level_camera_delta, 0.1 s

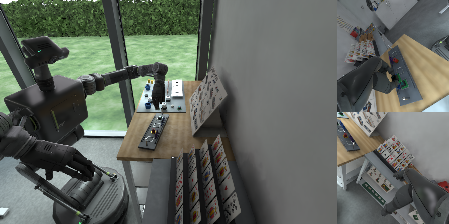R -297 422 323, 1 100 0, 99 -1 16, 96, tips 15 -12 123, 21 106 124, 4 106 125, -13 107 122, -28 104 102. L -81 542 885, 3 100 -2, 15 2 99, 5, tips 16 -33 124, 16 -61 125, 7 -45 63, -10 -42 56, -22 -42 51. Base. Camera 654, -1 55 83, 100 3 0

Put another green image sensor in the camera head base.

R500500500 L497527454500508499495t501487496i502513495m500500500r500500500l500500500 B500500500
